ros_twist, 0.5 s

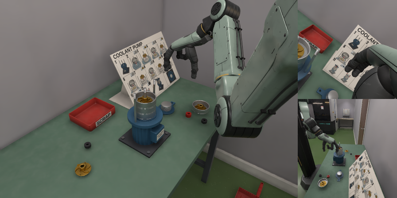R 473 -347 273, 0 -1 -100, 100 7 0, 95, tips 19 -1 149, 31 112 150, 8 113 150, -13 49 79. Camera 85 327 678, 51 -63 -58, -77 -63 1

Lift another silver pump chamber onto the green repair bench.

twist: {linear: {x: 0.060, y: 0.229, z: 0.031}, angular: {x: 0.00, y: 0.00, z: 0.00}}
gripper: {position: 0.095}
thumb: {thumb_x: 0.000, thumb_y: 0.000, thumb_z: 0.000}
index: {index_x: 0.000, index_y: 0.000, index_z: 0.000}
middle: {middle_x: 0.000, middle_y: 0.000, middle_z: 0.000}
ring: {ring_x: 0.000, ring_y: 0.000, ring_z: 0.000}
